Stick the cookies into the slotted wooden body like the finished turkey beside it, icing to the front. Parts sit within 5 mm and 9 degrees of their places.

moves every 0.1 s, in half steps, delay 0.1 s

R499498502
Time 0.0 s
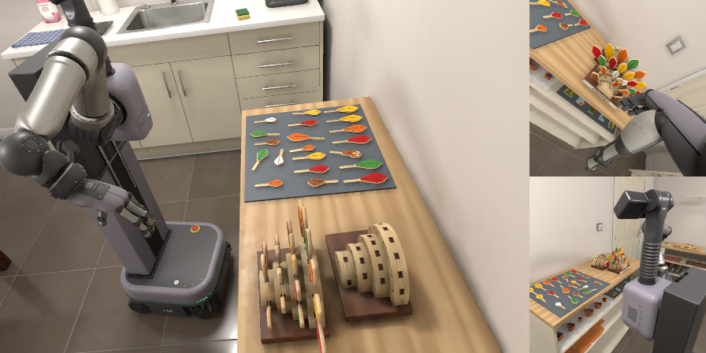C542 R423621357500600500599500486081t513490603i518589604m503590605r489590602e399566430

Rm500499500
Ri498500500m500484499r500491501
Ri496500500m500463488r500464495
R501498503i496500500m501452468r502446473
Ri497500500m502463463r502455456
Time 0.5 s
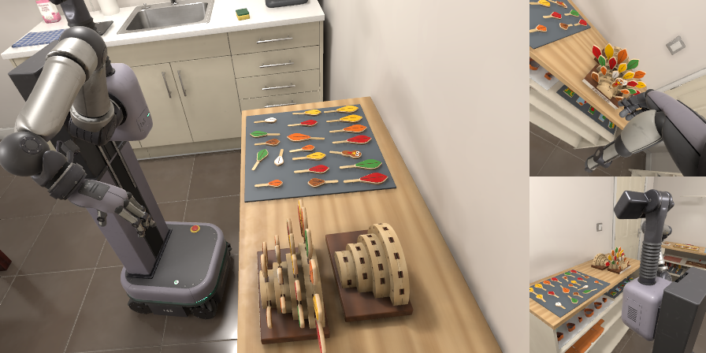C542 R423621357500600500599500486069t513490603i514589604m504554594r489555597e399566430

Rm502482472r502478459
Rr501496477
Rm500498494
Rm500500496r500500497
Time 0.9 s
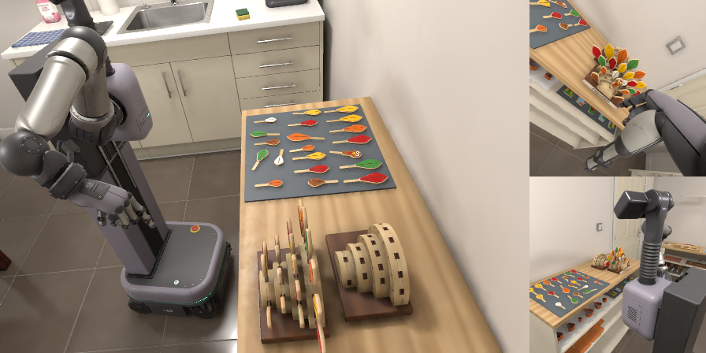C542 R423621357500600500599500486060t513489603i513589604m505536566r492534557e399566430

R499494502
R499484502m500501498e500486500
R499466502e500468500
R501448503e500452500
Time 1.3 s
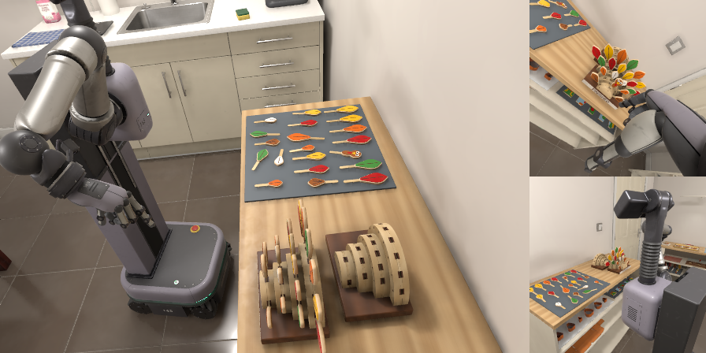C542 R423619357500600500599500486061t513489603i513589604m505537563r491534555e399564430

R501434503e497444501
R501432503e497442501
R499436502e498442499
R499438502e500442500
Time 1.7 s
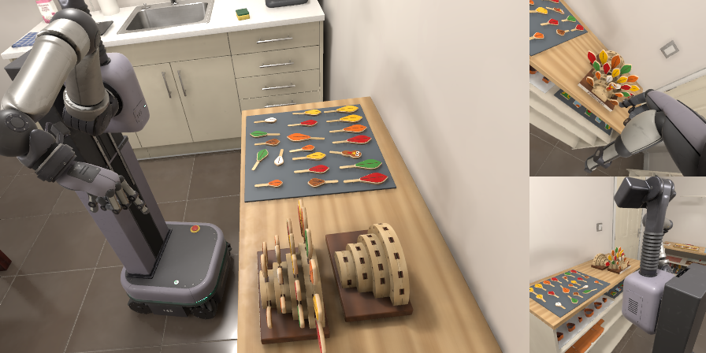C542 R423609357500600500599500486061t513489603i513589604m505537563r491534555e399555430

R499442502e501442498
R499440502e500442500
R500442504e500442500
R500444504e500444500
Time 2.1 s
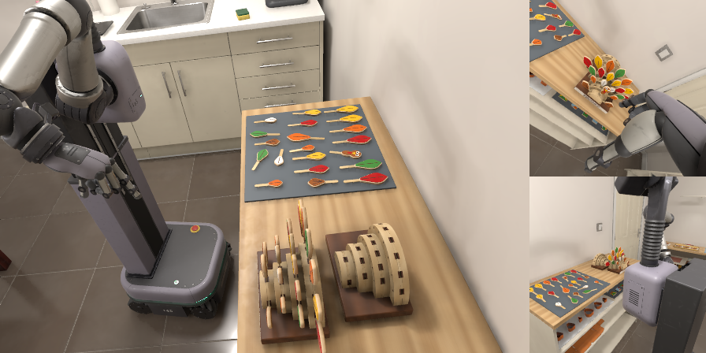C542 R423600357500600500599500486061t513489603i513589604m505537563r491534555e399546430

R501446503e501446498
R499456502e502448496
R499472502e502462496
hold
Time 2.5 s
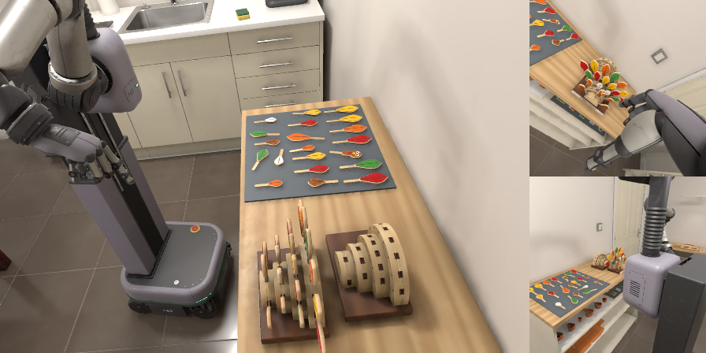C542 R423592357500600500599500486061t513489603i513589604m505537563r491534555e399537430

hold
hold
hold
B500499502
B501495509
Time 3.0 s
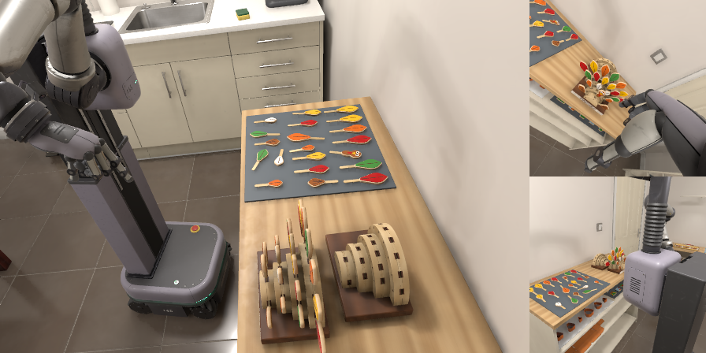C542 R423592357500600500599500486061t513489603i513589604m505537563r491534555e399536430

B503489521
B505483534
B507477546
B509472557
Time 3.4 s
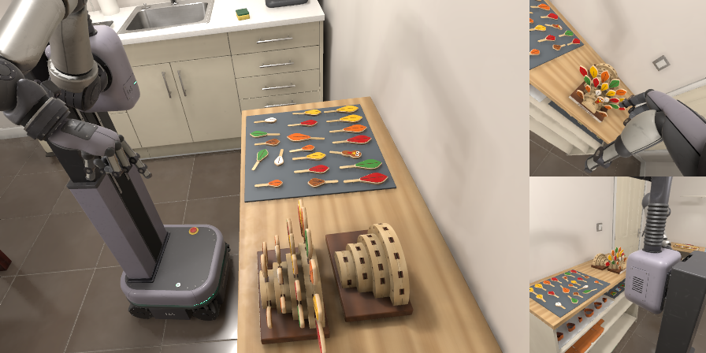C542 R436592357500600500600500495061t513489603i513589604m505537563r491534555e406536427

B511467566
B512464572
B513462576
B514462579
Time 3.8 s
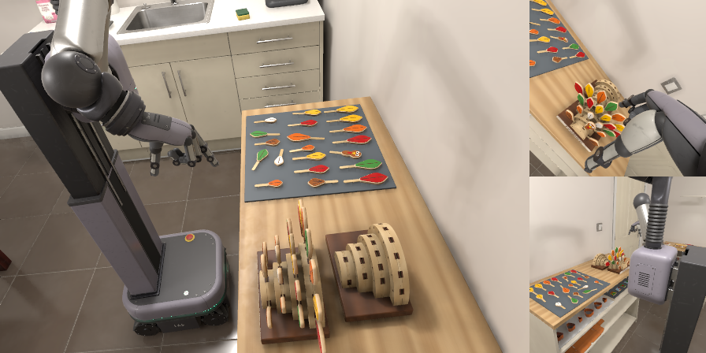C542 R466592360500600500599500516061t513489603i513589604m505537563r491534555e423536423

B514461580
B513462577
B512464573
B511468566
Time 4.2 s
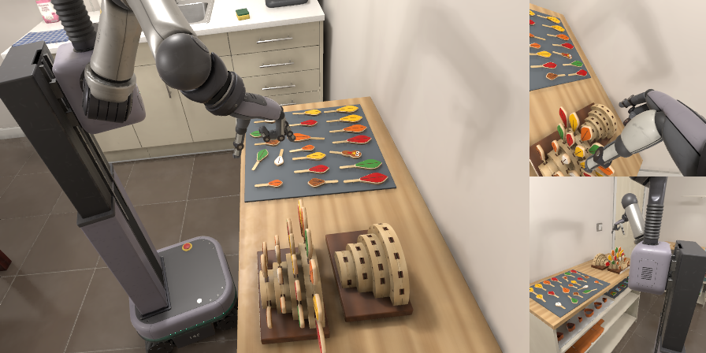C542 R498592372500600500593500538061t513489603i513589604m505537563r491534555e441536424

B510471558
B508476548
B506482537
B503488525
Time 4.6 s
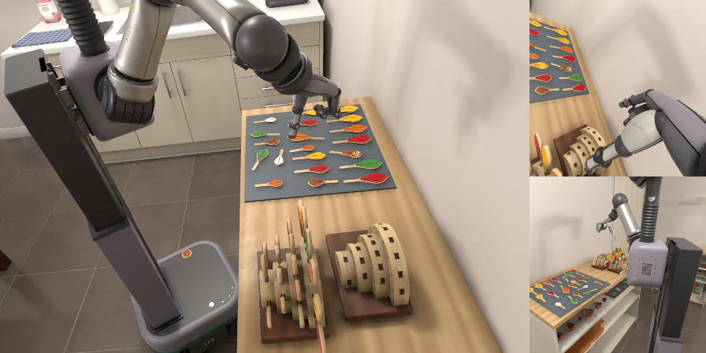C542 R518592383500600500586500551061t513489603i513589604m505537563r491534555e453536426

B501494512
hold
hold
hold
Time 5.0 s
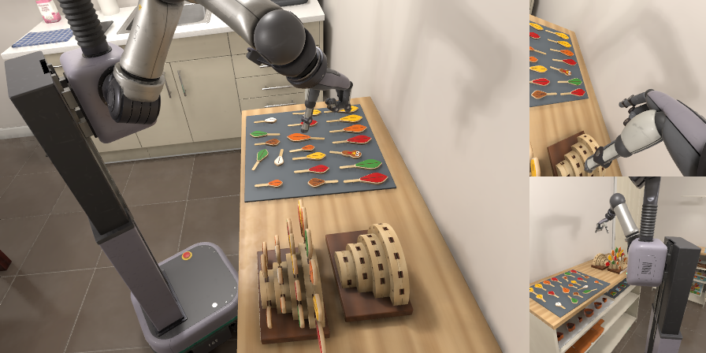C542 R519592385500600500585500553061t513489603i513589604m505537563r491534555e454536426

hold
hold
hold
hold
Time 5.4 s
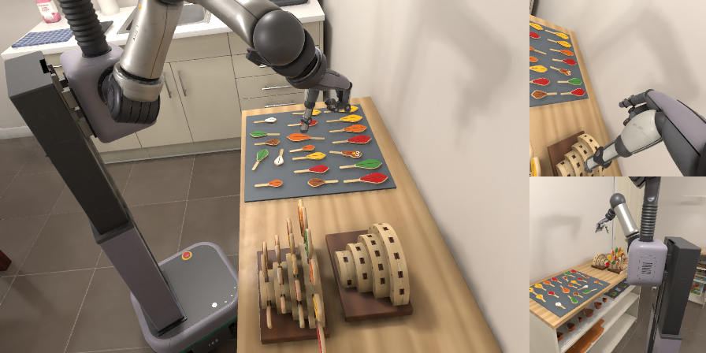C542 R519592385500600500585500553061t513489603i513589604m505537563r491534555e454536426

R503504499499508502500t500502501i500498501
R507512495499518506500t500511501i500490501
R514524489499530511500t500512501i500489501
R520534483497540514500t500512501i500488501
R523544476495550518500i499488500
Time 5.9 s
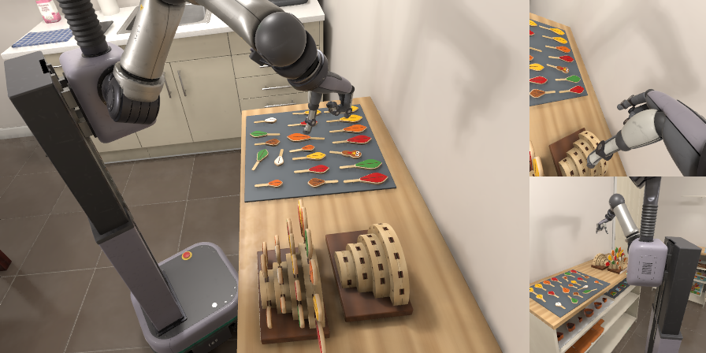C542 R521594384496600500590503544046t513499606i513579605m505537563r491534555e457538428

R524554470492558521500t500505499i500488500e554544527
R522562464491562522500t500508499i500490499e558554527
R521568459488562523500t500509500i500489500e562562524
R516572454487562522500t500509500i500488500e560568519
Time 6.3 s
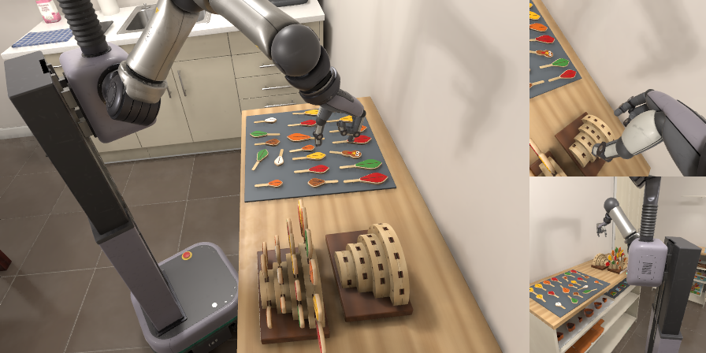C542 R524603379484599500598516513031t513508605i513565605m505537563r491534555e466546432

R514576449483562521500t500510500i500489500
R509578446481562520500t500510500i501488500
R507578445480560521500t500510500i500495500
R503578445478560521500t500511500i500495500
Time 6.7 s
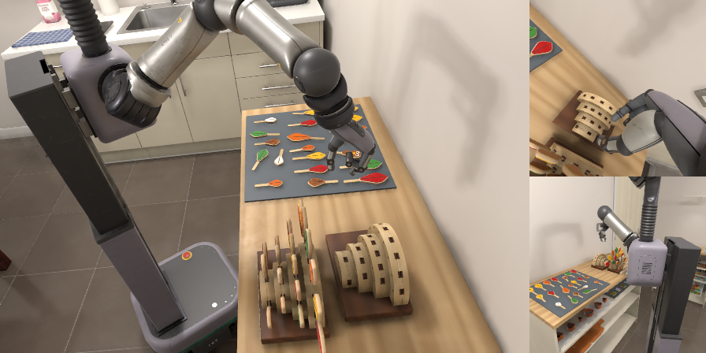C542 R527616370472596499594527478013t513519605i513552606m505537562r491534555e475558434

R501576445476560521500t500505500
R497574447474558521500t500504498i501492498m500500499r500500499
R497570449471558521500t499504500i500498500m500499500r500501500e540610491
R493564452470558521500t500504499i500498499e534612486
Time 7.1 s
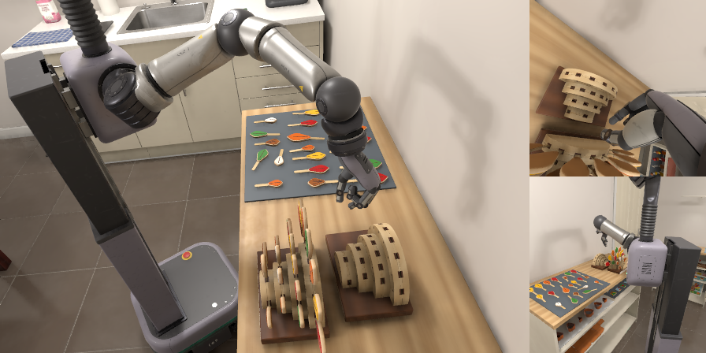C542 R527628361459591498577533445002t513526604i514546605m505537562r491534555e483573433

R490558457468556520500t500507499i500496499m500500499r500500499
R489552463468556520500t500502500i500501500m500501500r500500501
R487544469465554521500t500502500i500499500r500499500
R488536476466548519500t501505499i501496499m500500499r500500499
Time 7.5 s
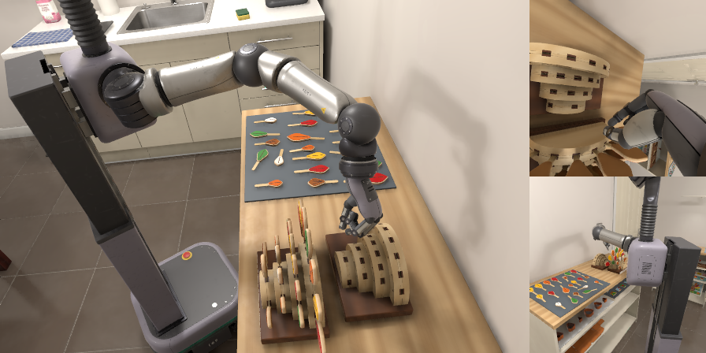C542 R525638354448585498551529419000t513531604i514545604m505537562r491534555e486590429

R488530480470542516500t500500501i500502501m500500501r501500500
R491526487476532512500r500500501
R492526489482522509500i499504501m500500501r500500501
Rt500499500
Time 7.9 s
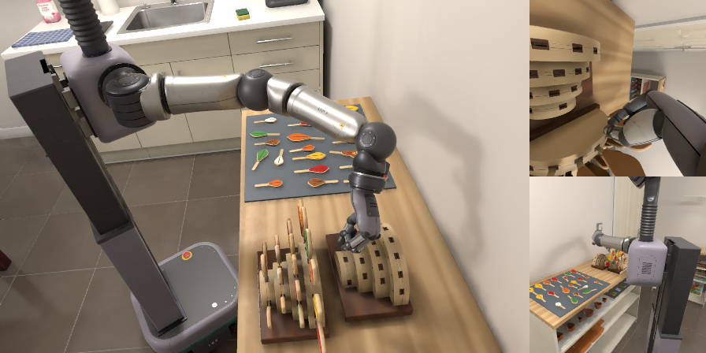C542 R524643351440580497529519406000t513532605i514546605m505537563r492534555e487599424

R495510497495506502500
hold
hold
R497498501
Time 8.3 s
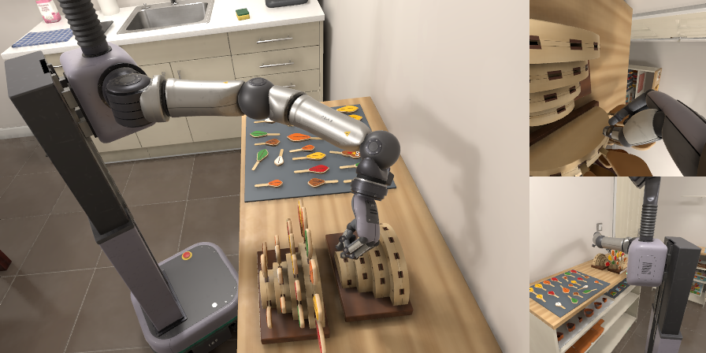C542 R523645350438579497525516404000t513531605i513548605m505537563r492534555e487601423

hold
hold
hold
R496496503
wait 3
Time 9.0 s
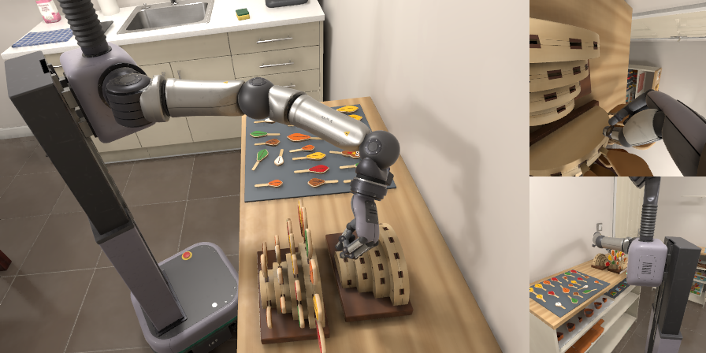C542 R523645350438579497525516404000t513531605i513548605m505537563r492534555e487601423

R484538501
R470576498e494546517
R462604499
R462602499
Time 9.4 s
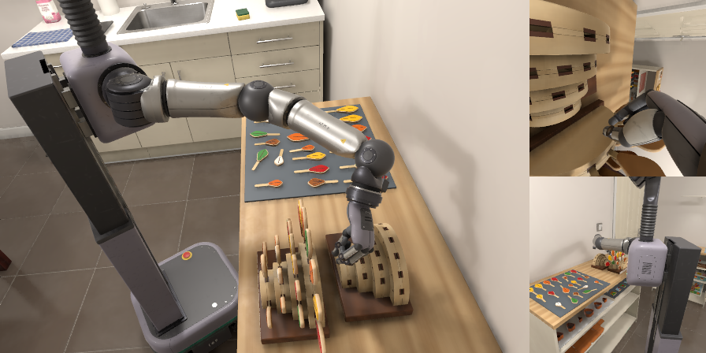C542 R520654350438579497525516405000t513531605i513548605m505537563r492534555e486606425

R469588500
R473568500
R476542499
R476520499
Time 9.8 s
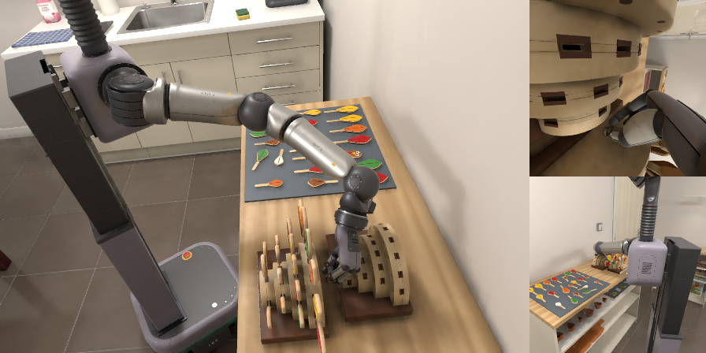C542 R515666350438579497525516404000t513531605i513548605m505537563r492534555e485612427

R475508501
R473502500
R470502501
R467504499t498498500
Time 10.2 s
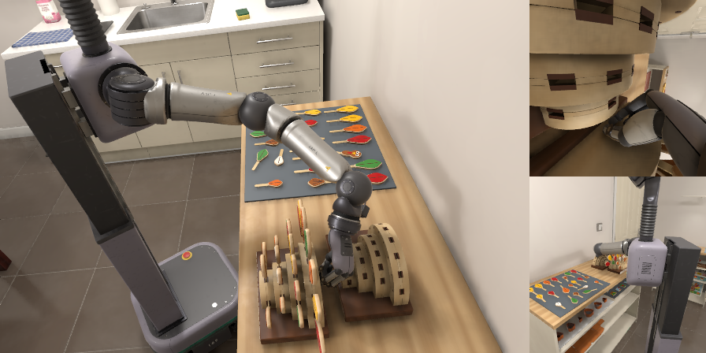C542 R512668350439579496525516405000t516533604i513548605m505537563r492534555e485612430

R470504498t496497501
Rt494495501
Rt493494502
Rt492493502
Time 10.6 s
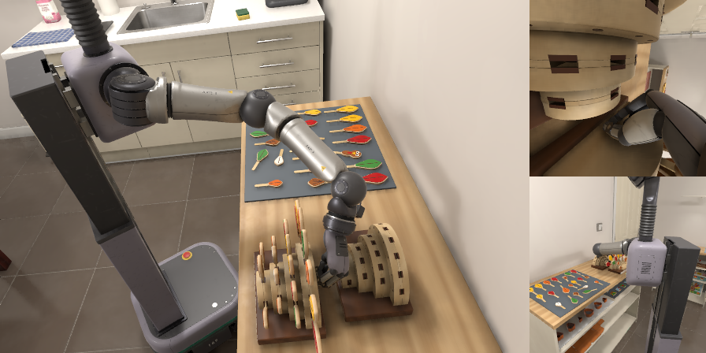C542 R511668350439579496526515405000t517535603i513548605m505537563r492534555e485612431

R486500497t492492502
Rt491491502
Rt491491501
Rt491490501
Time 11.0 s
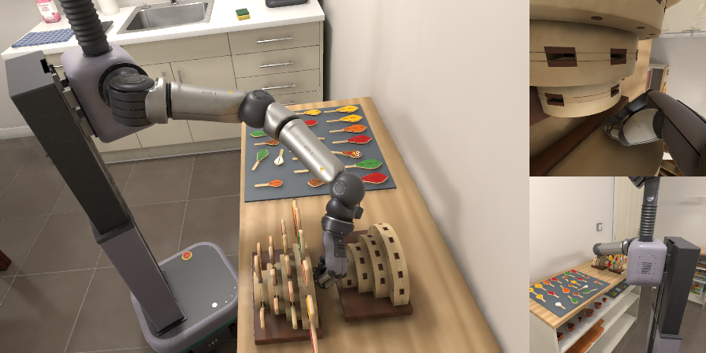C542 R510668350439579497525516405000t514533604i513548605m505537563r492534555e484612431

Rt491491501
Rt491491501
hold
hold
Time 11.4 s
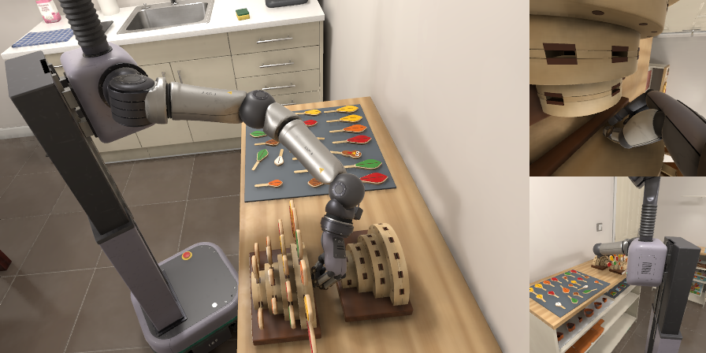C542 R510669350439579497525516405000t512530604i513548605m505537563r492534555e484612431

hold
hold
Rt495496501
hold
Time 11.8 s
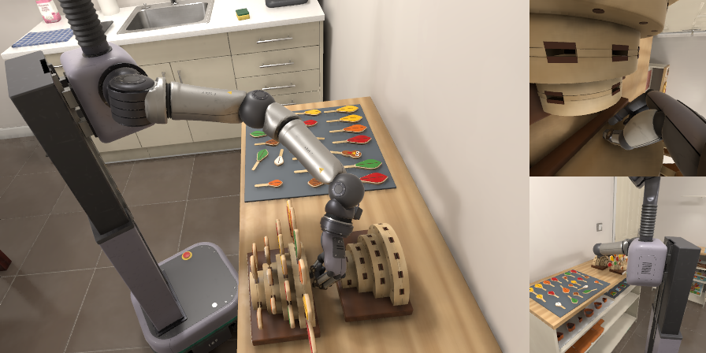C542 R509669350439579497525516405002t510527605i513548605m505537563r492534555e484612431

Rt497498500
Rt497499500
Rt498500500
R491496500t499501500
R485498499t499502499
R474498498t499502499e499502511
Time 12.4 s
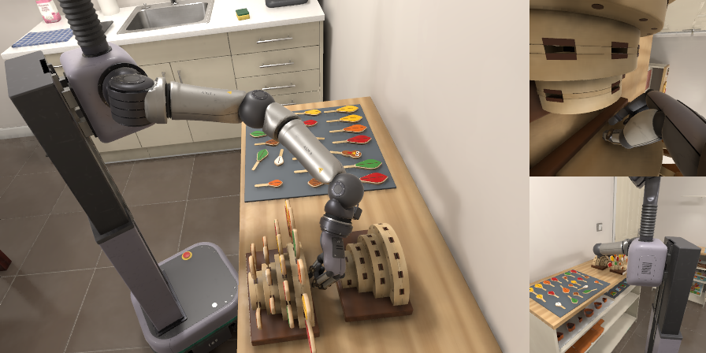C542 R509668350438579497525516404002t510527606i513548605m505537563r492534555e484612432

R463498497t499502499e496506516
R453498496t499501499
R444498496t497500500
R436500495
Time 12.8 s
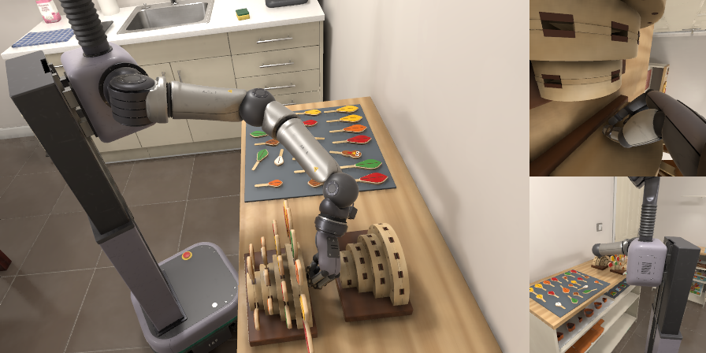C542 R506668350439579496526515405000t517533603i513548605m505537563r492534555e484612435

R429500494t492497501
R431500495t491495501
R441498497
R452498498t490494501
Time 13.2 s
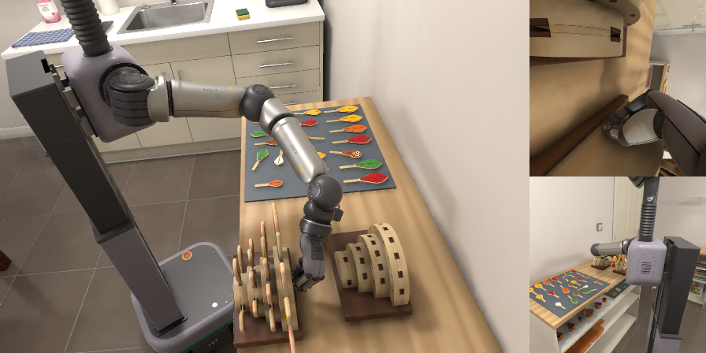C542 R497668349439579496526515405000t516534603i513548605m505537563r492534555e484611438

R458498499t489493501
Rt489492501
Rt488491501
R494496499t487491501
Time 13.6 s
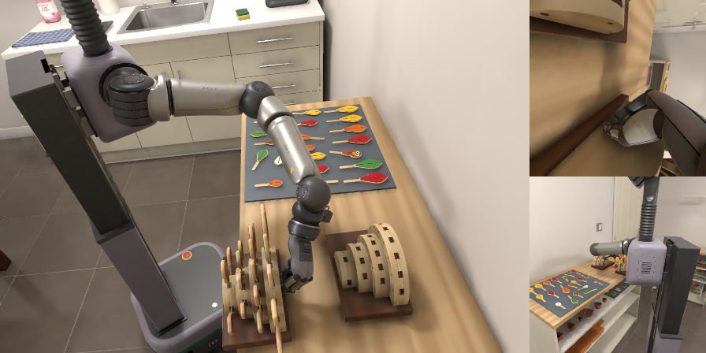C542 R493668349439579496526515405000t516534603i513548605m505537563r492534555e484610439

R513492502t487490501
R529488505502500492500t487491501
R539490511502500479500e503484504
R546494516504500462500t497497501e504472511
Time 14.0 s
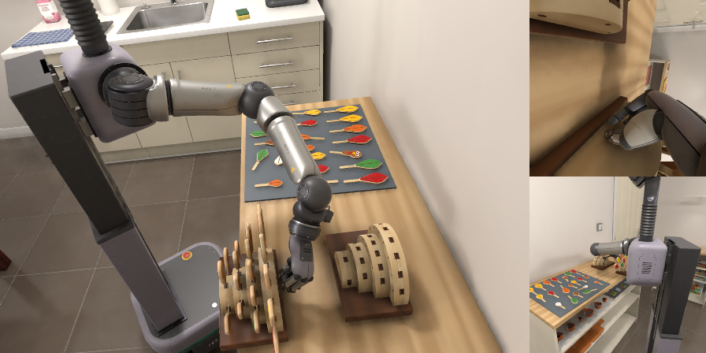C542 R495668349440580497525515405004t504526604i513548605m505537563r492534555e484609439

R547496517504498448500t507504500
R546498519504498439500t510506500
R544498520503498437500
R542498519504500435500e504430506
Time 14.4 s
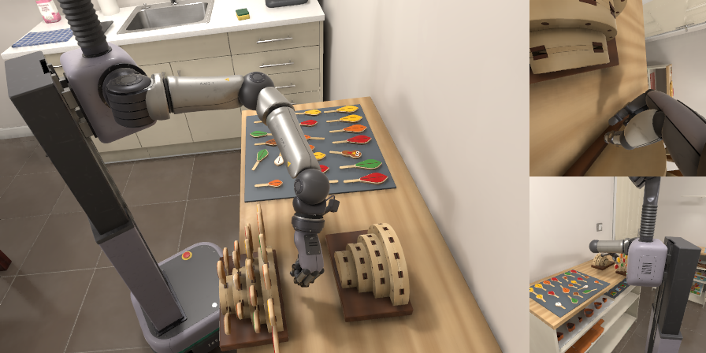C542 R504668352464593498530510405001t510529605i513548605m505537563r492534555e485601441

R542498519504500435500e502430496
R538498514504500439500e501448494
R533498514502502447500e500472496
R530498511501502458500
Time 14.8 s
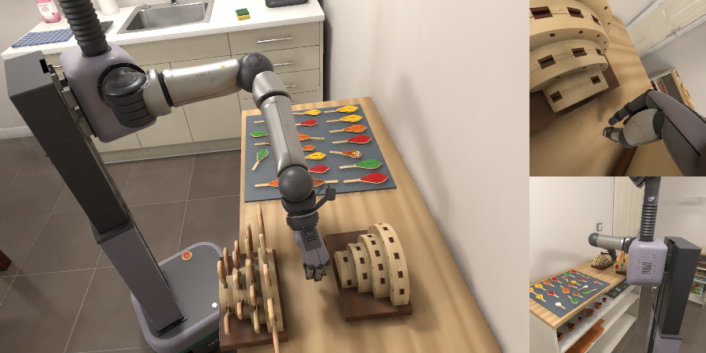C542 R512668355499600501532501405000t512530605i513548605m505537563r492534555e485592441

R529498513501500467500
R524498510
hold
R507498504500500496500
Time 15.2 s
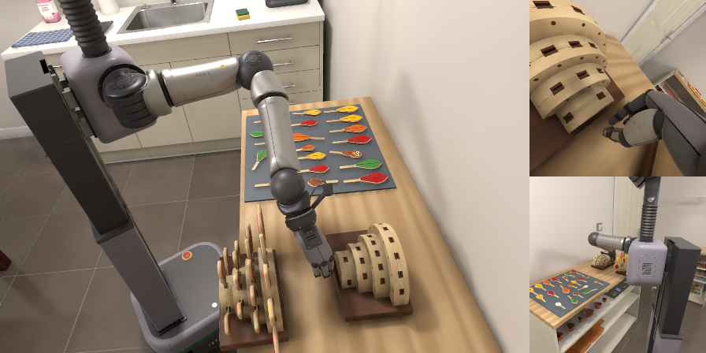C542 R517668356516599501532496405000t512530605i513548605m505537563r492534555e485593442

hold
R499498502
hold
R501498503
R510498503
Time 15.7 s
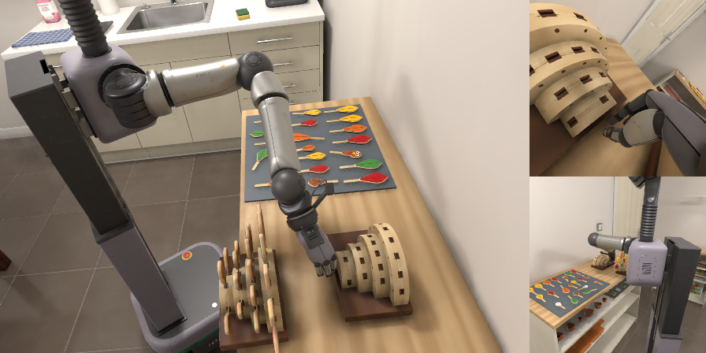C542 R518668357517599501532496405000t512530605i513548605m505537563r492534555e485593442

R519498503
R524498501
R528498503
R530498502
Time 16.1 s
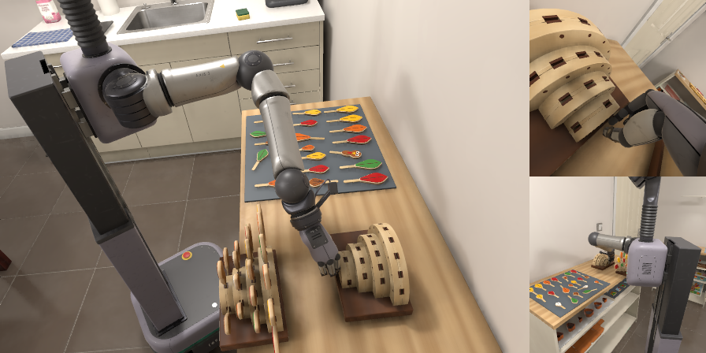C542 R520668357517599501531496405000t512530605i513548605m505537563r492534555e485592441

R538498505
R544498506
R547498508i500501500
R543498508
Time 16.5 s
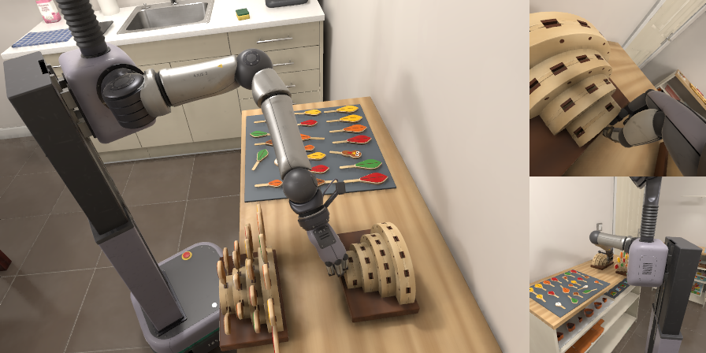C542 R525668356517599501531496405000t512530605i513548605m505537563r492534555e485590438

R538498508
R532498507
R524498505
R517498506
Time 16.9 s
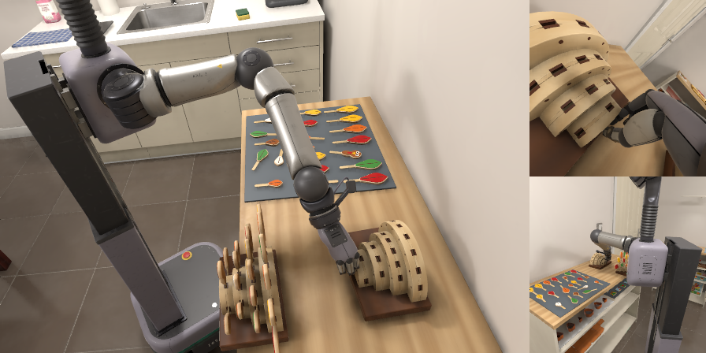C542 R530668357517599501531496405000t512530605i513548605m505537563r492534555e486589436

R506498505
R488494505
R476484504
R474466503
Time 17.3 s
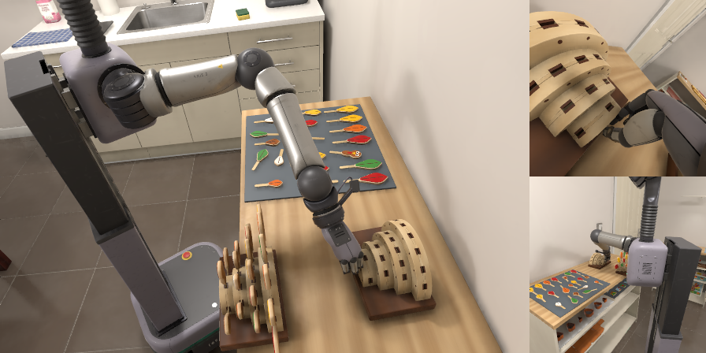C542 R530668357517599501531496405000t512530605i513548605m505537563r492534555e485588437

R480442499
R487412500
R491392500
R491388500
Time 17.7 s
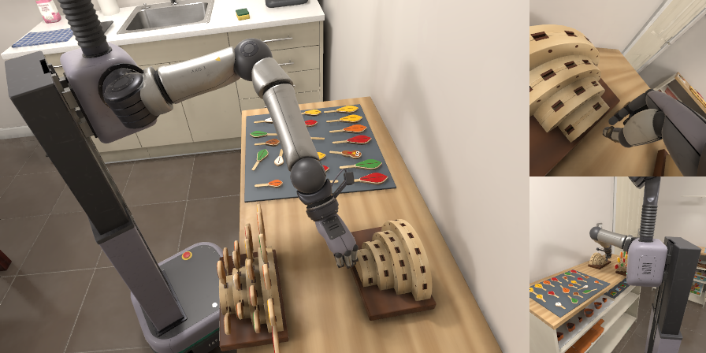C542 R528659357517599501532496405000t512530605i513548605m505537563r492534555e484580439

R493396501e482450518
R493418501e487468518
R495440502
R497464501
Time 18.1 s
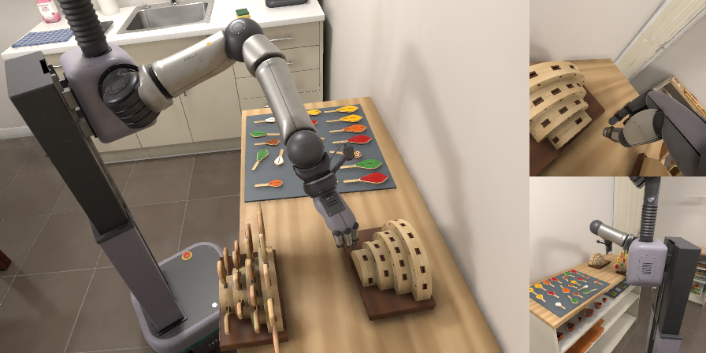C542 R527643357517599501532496405000t512530605i513548605m505537563r492534555e481573442

hold
hold
hold
hold
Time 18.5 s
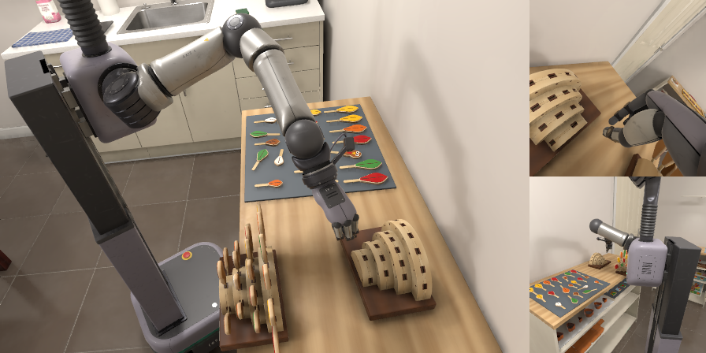C542 R527640357517599501531496405000t512530605i513548605m505537563r492534555e481572442

R498480504500498500500t500494500i499506500
R504462506498494499500t500486500i499514500
R513440513497482501500t500478500i499522500
R526428524497468501500t501480500i500520500
R538426537496452503500e478450495
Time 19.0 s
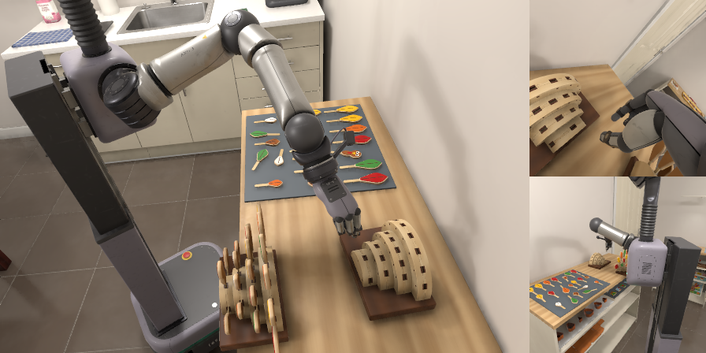C542 R528634358517599501536495407023t512515605i512564606m505537563r492534555e479568443

R546430547494442504500e477450493
R551440559494436504500e479456494
R555448568494434504500
R556458580494434504500
